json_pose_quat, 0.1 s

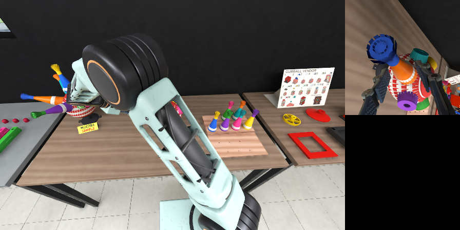R 516 264 210, 49 -56 -67, 49 -45 74, 58. Base. Camera 1 129 660, 70 -5 -71, -7 -100 0
{"arm": {"position": [0.516, 0.264, 0.210], "rotation": [0.387, 0.842, 0.353, 0.129], "gripper": 0.058}, "base": [0.000, 0.000, 0.000]}

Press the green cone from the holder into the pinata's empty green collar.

{"arm": {"position": [0.503, 0.278, 0.231], "rotation": [0.382, 0.852, 0.332, 0.132]}}
